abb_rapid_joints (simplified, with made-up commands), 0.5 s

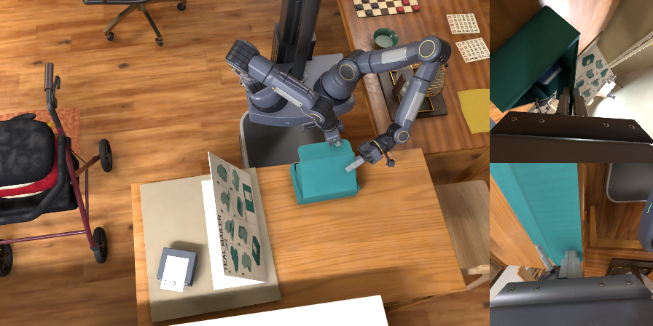R joints -15 21 29 103 -18 49 138, 400 51 1021, 18 40 -90, -98 1 -19, 0. L joints 37 29 34 115 63 38 -7, 487 82 972, 38 -87 -32, 62 -1 78, 7. Torso joints 449. Base. Camera 1101 -427 2575, -39 7 -92, 14 99 2
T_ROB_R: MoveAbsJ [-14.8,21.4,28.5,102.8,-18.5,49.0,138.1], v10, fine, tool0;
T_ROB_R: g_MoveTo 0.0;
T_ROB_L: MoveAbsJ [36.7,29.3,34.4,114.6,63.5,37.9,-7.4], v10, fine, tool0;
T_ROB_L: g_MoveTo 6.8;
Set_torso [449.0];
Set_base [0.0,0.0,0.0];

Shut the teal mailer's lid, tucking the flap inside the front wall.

T_ROB_R: MoveAbsJ [-21.3,22.9,18.1,113.9,-35.8,26.7,150.3], v150, fine, tool0;
T_ROB_R: g_MoveTo 0.4;
T_ROB_L: MoveAbsJ [38.4,30.3,35.8,115.8,66.0,37.2,-12.9], v20, fine, tool0;
T_ROB_L: g_MoveTo 0.0;
